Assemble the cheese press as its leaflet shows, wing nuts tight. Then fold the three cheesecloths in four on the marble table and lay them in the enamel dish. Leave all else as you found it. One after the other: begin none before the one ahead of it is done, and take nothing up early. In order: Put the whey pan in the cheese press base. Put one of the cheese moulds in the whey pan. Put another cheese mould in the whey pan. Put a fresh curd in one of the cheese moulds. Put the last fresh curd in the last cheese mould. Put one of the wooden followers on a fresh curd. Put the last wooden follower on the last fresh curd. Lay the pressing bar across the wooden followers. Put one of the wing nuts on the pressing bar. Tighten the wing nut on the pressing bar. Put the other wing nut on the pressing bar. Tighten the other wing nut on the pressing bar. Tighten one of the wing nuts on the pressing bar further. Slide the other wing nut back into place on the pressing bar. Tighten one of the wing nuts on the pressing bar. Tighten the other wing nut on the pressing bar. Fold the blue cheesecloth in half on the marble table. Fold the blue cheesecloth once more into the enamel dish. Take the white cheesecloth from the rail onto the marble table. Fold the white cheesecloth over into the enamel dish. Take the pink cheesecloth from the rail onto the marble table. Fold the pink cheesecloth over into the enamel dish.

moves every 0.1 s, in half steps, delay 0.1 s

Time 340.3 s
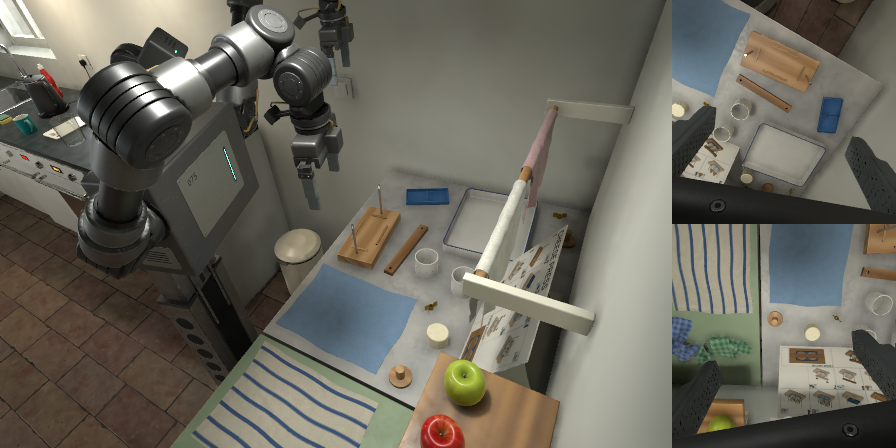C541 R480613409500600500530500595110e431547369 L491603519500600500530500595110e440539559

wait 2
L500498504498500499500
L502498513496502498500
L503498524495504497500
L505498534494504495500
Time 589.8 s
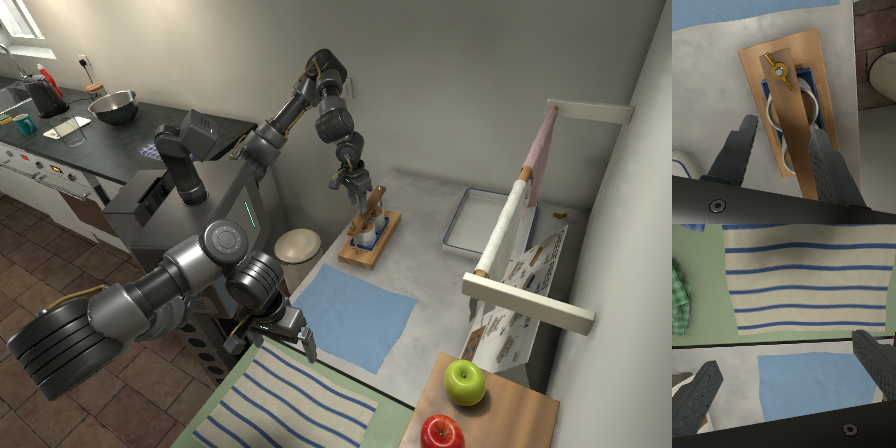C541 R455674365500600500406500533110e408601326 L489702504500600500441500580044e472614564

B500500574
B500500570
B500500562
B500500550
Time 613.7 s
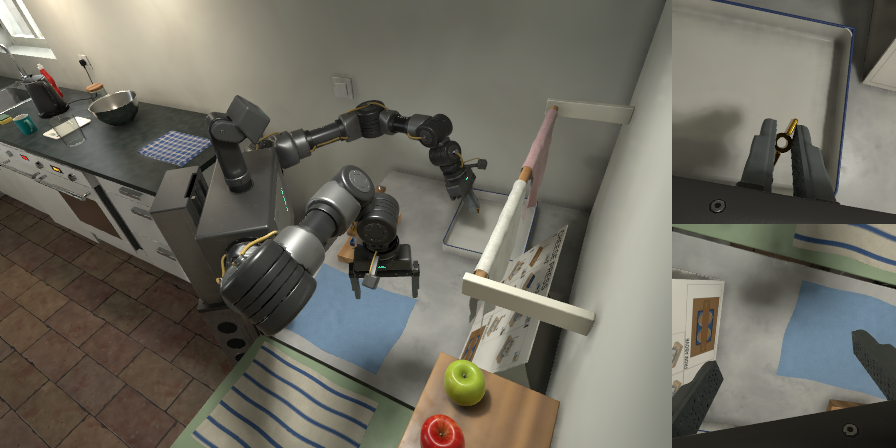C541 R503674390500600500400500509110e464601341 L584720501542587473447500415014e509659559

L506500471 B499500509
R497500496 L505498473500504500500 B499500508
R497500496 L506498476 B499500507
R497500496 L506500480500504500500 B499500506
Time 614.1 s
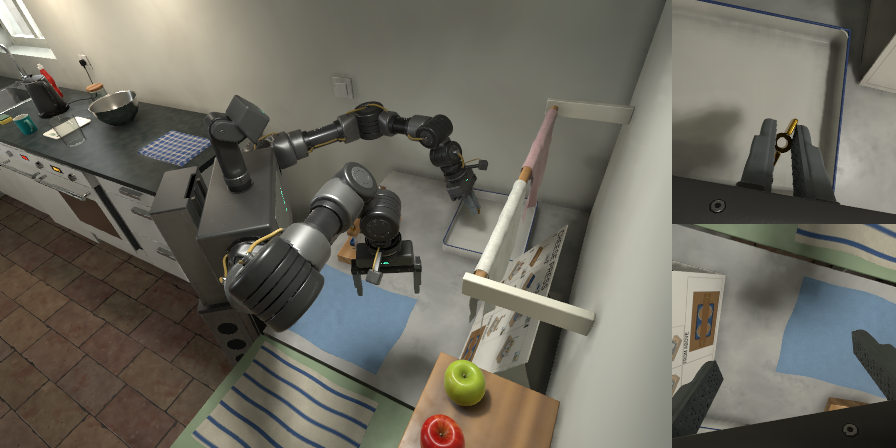C541 R504674392500600500400500507110e466601341 L584720499542587473446500416014e508659556

R495500497500502500500 L505500482 B500500505
R496500495 L504500484500504500500 B500500504
R497500496 L503500486
R497500496 L503500490
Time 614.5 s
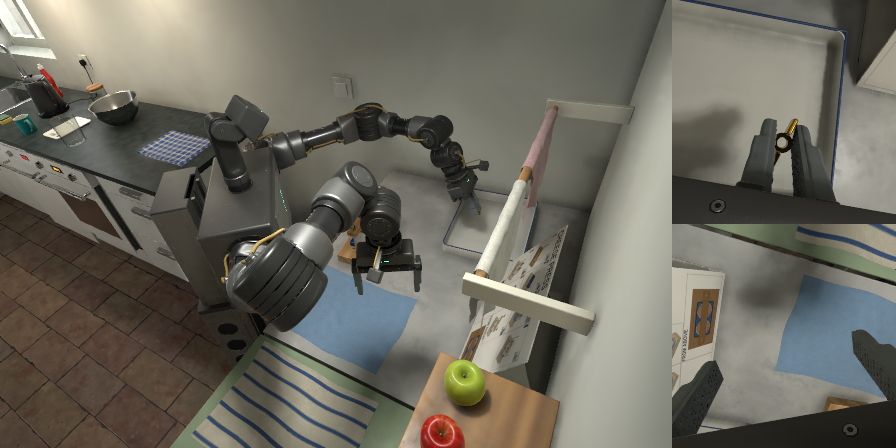C541 R505674392500600500400500507110e467601341 L585720498542587473445500416014e508659554

R496500495500502500500 L500500491
L499500493
R497500496 L500500496500502500500
hold
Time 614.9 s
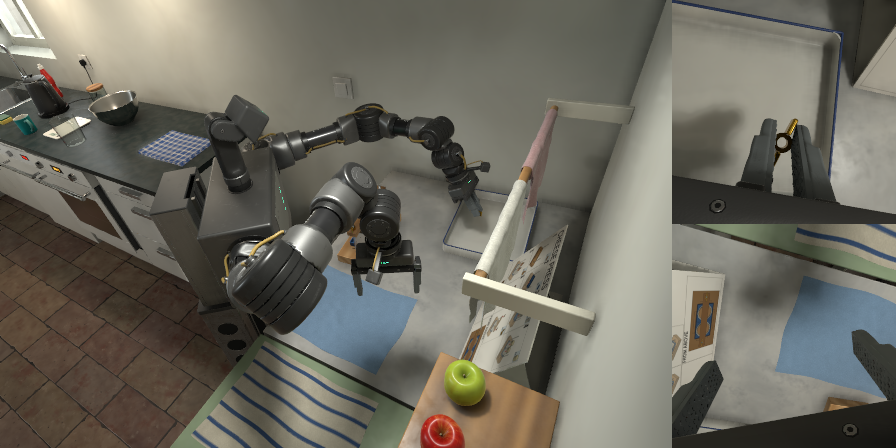C541 R504674391500600500400500508110e466602341 L585720496542587473445500416014e508659553

hold
L500498500
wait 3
L491496504500502500500
L481492510500506500500
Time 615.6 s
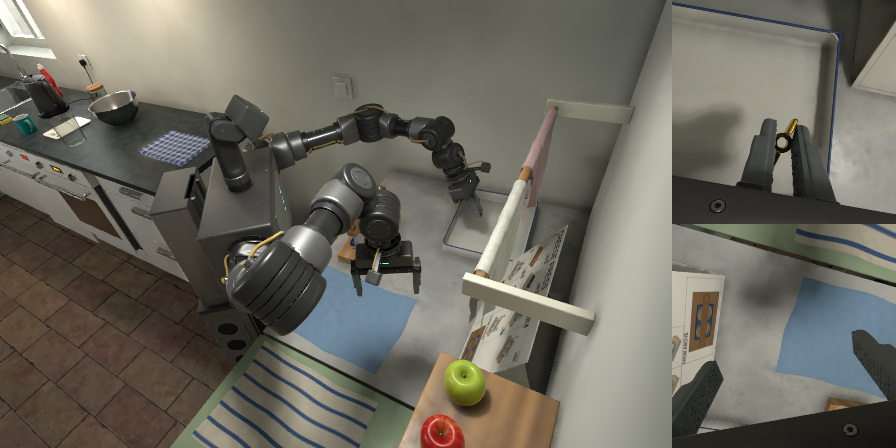C541 R504674391500600500400500508110e466602340 L585720496541587472445500417014e508659553

L465486520500512500500
L449482528500518500500
L434476535500522500500
L425474540500524500500
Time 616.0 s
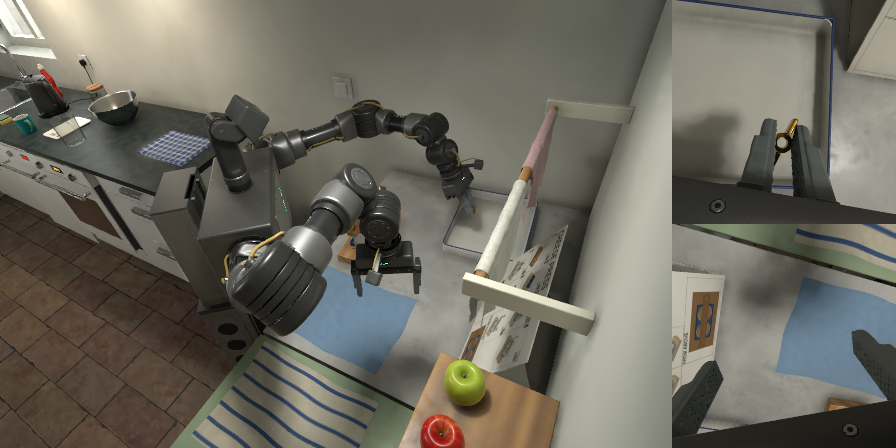C541 R504674391500600500400500508110e466602340 L579718499540587470439500421014e506658561

L421472542501526503500
L419470543501528503500
L421470542501526503500
L419472543500526500500
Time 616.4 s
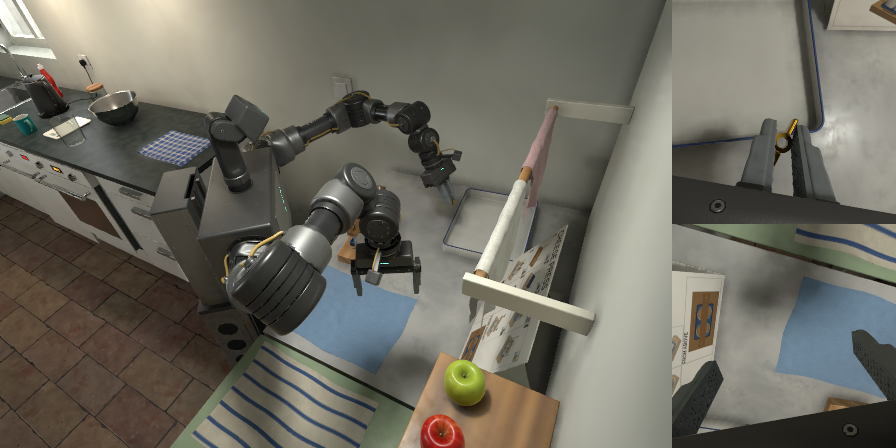C541 R504674391500600500400500508110e466602340 L561712509533587463425501434014e496655580

L419472543499526502500
L419472543501528503500
L421472542501526503500
L422474540500524500500
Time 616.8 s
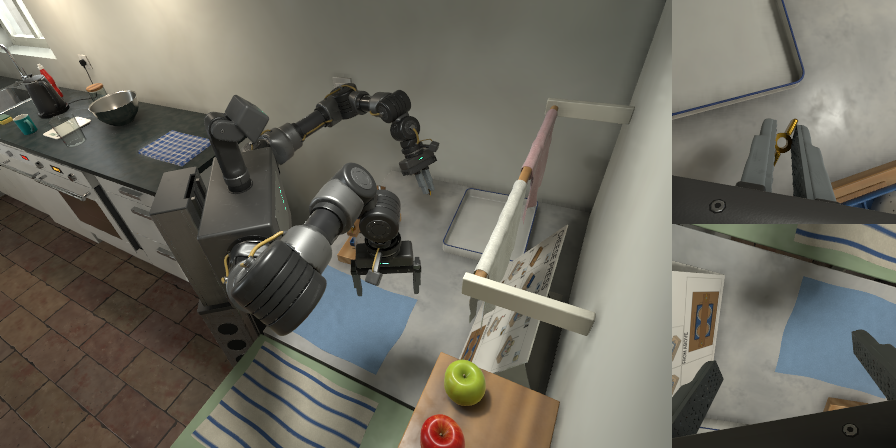C541 R504674391500600500400500508110e466602340 L545706517526587458414501449014e487653593

L424480541500520500500e443478553
L427484540500516500500e440472550
L430490538501510503500
L435498534499506502500
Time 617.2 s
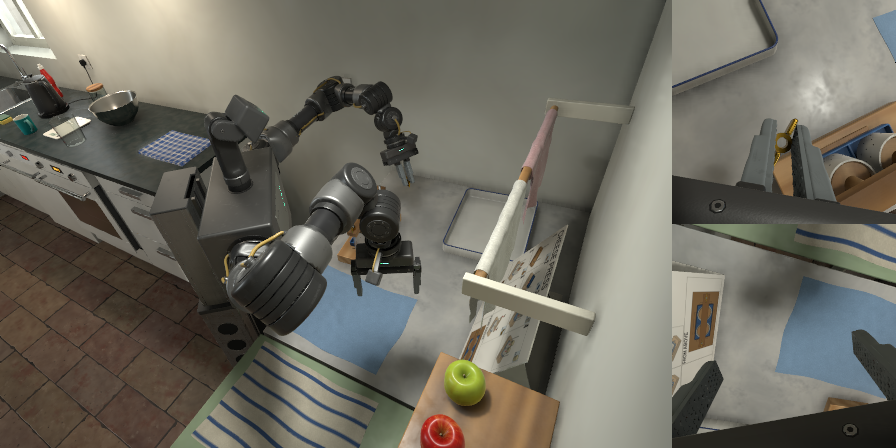C541 R504674391500600500400500508110e466602340 L531703526521587456408502460014e475650603

L438502533
L438504533
L443504531
L450506526
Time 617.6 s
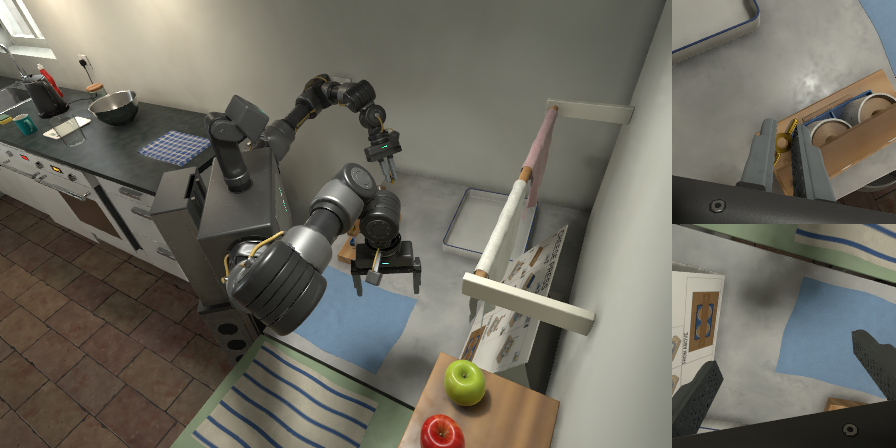C541 R504674391500600500400500508110e466602340 L518703532520587455408501461014e464652611

L463510519
L476516512
L488518505
L496516503
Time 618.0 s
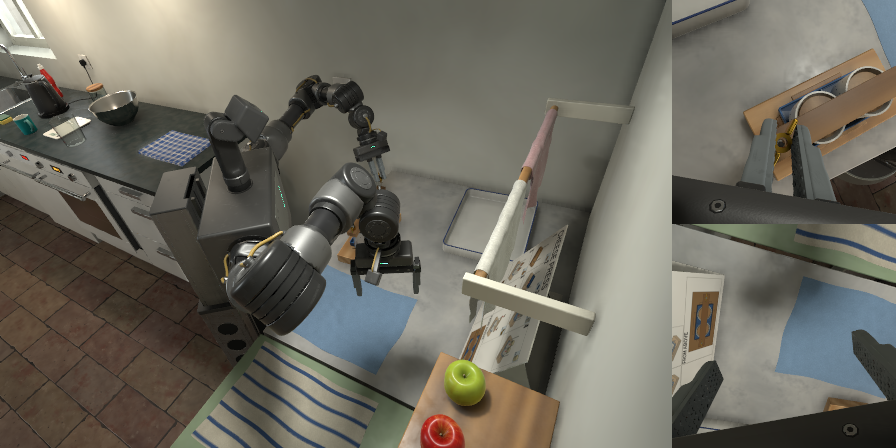C541 R504674391500600500400500508110e466602340 L511705536520587455408501461014e459654614

L500512500
L500508500
L500504500
hold
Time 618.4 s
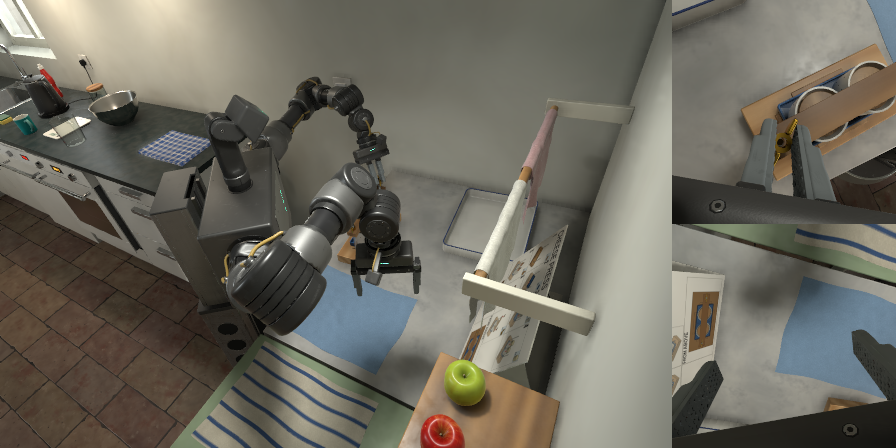C541 R504674391500600500400500508110e466602340 L511708536520587455408501462014e459655614

hold
L500502500
L500504500
L500508500
L499506502
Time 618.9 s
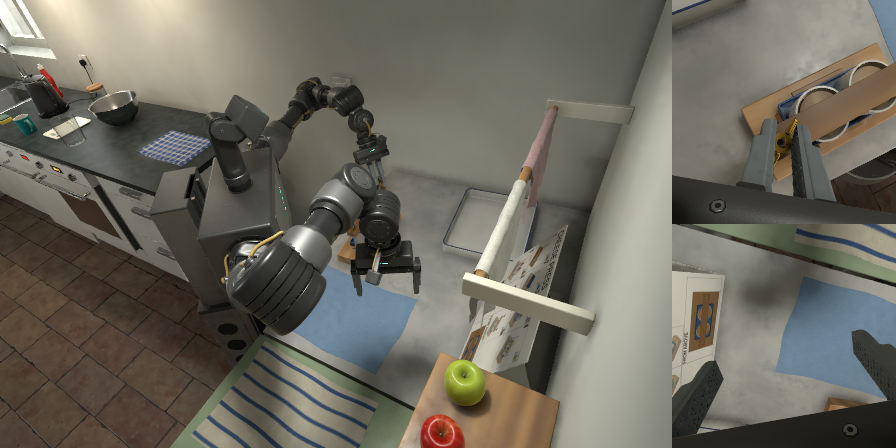C541 R504674391500600500400500508110e466602340 L511708536520587455408501461014e459655614

L499504502
hold
hold
hold
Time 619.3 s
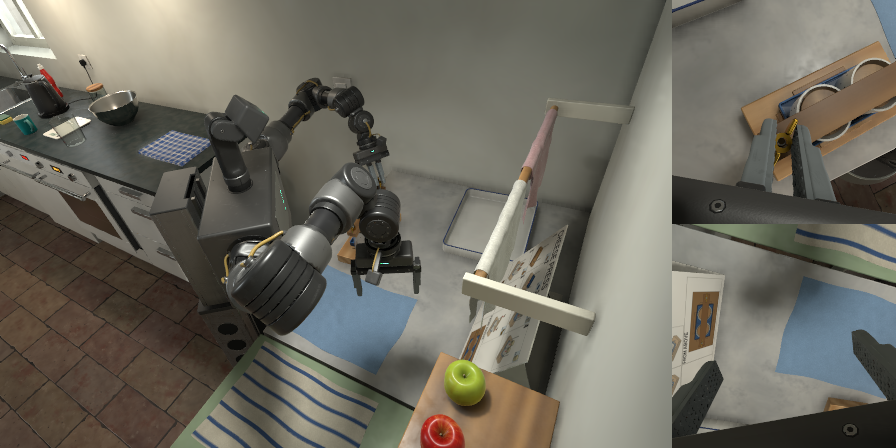C541 R504674391500600500400500508110e466602340 L511709536520587455408501461014e459656614

L499500497
L499502497
L498504499
L500504500
L500506500
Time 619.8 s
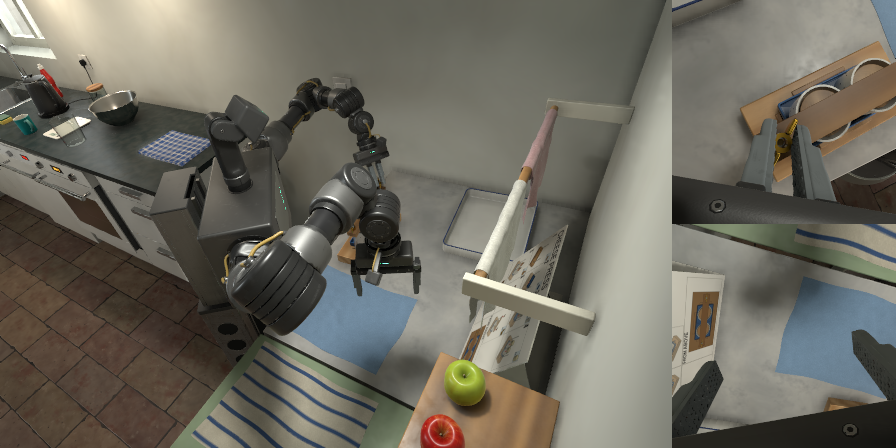C541 R504674391500600500400500508110e466602340 L511710536520587455408501462014e459656614

L500506500
L500508500
L500508500
L500508500
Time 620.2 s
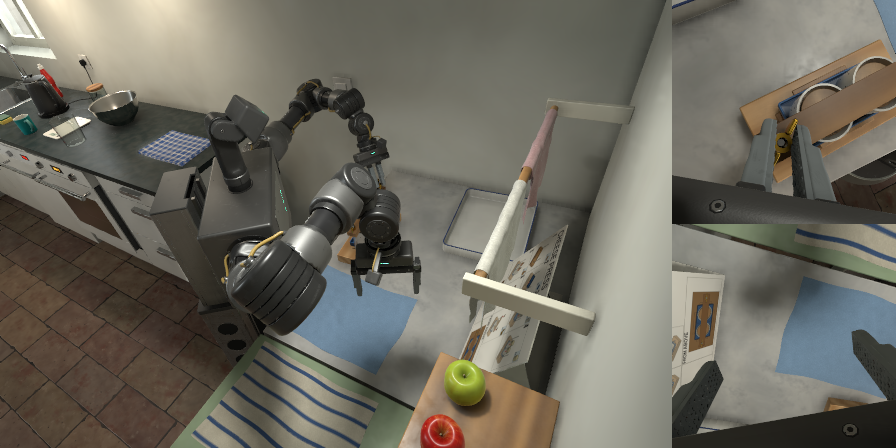C541 R504674391500600500400500508110e466602340 L511712536520587455408501462014e459657614

L500508500
hold
L500504500
hold
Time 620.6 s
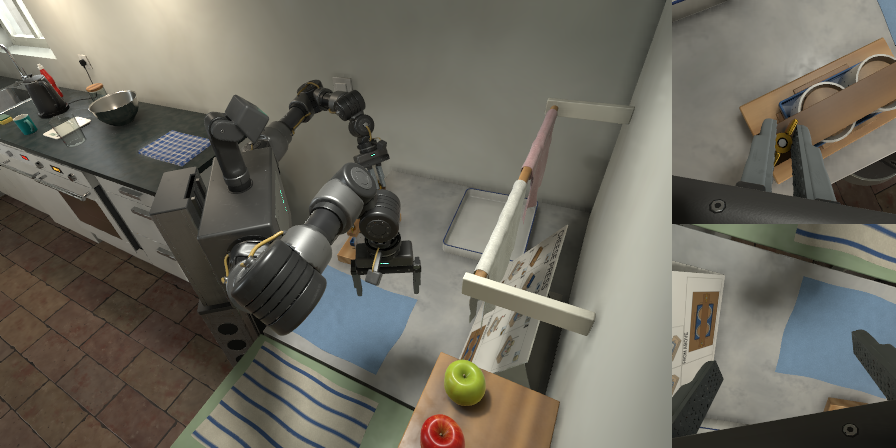C541 R504674391500600500400500508110e466602340 L511713536520587455408501461014e459657615

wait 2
L498502499500500500540
L498502499500500500540
L498502499500500500540
L500500500500500500538
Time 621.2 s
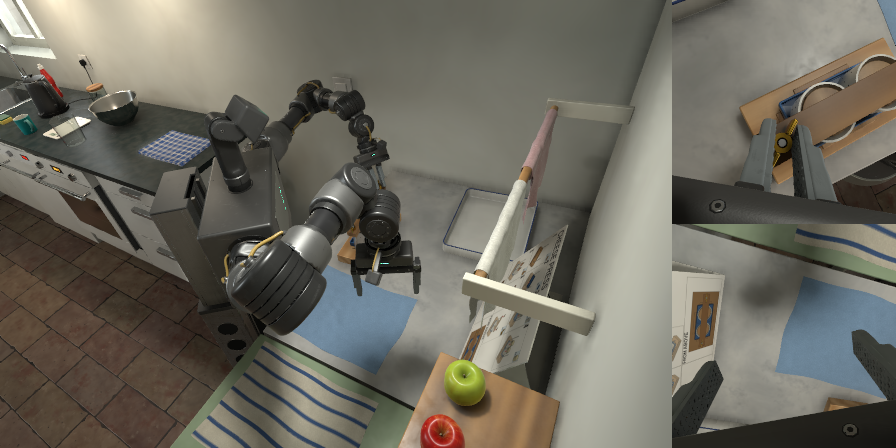C541 R504674391500600500400500508110e466602340 L511713536520587455408501461030e459658615

hold
hold
hold
hold
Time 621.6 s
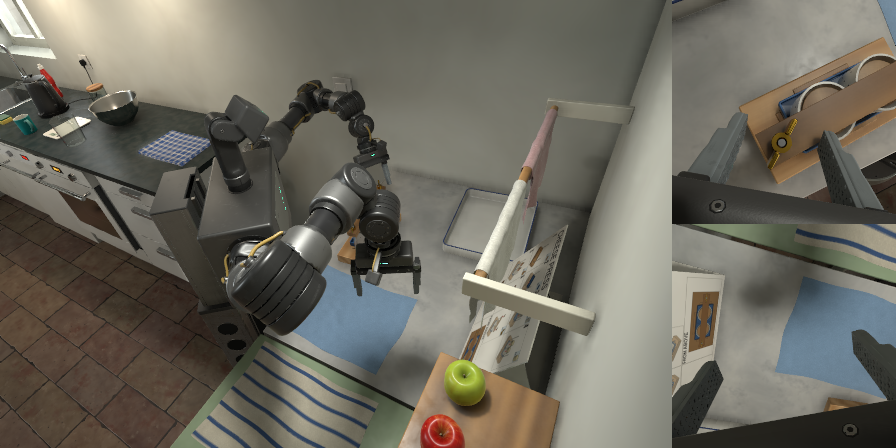C541 R504674391500600500400500508110e466602340 L511713536520587455408501461060e459657615

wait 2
L500500500502496501500
L500500500504492502500
L502500501505484503500
L504500502507476504500
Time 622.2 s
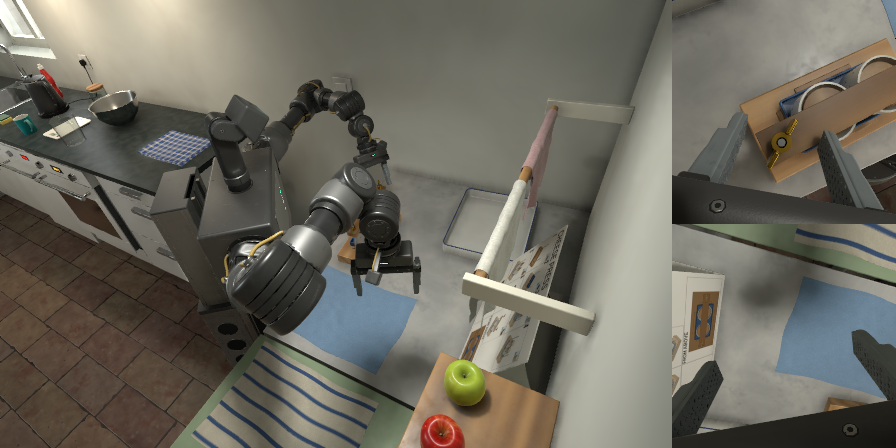C541 R504674391500600500400500508110e466602340 L511713536521588458410501457060e460657614

L503500504509470505500e518480487
L503500504511466506500
L503500504510464507500e525464479
L501500503510462507500
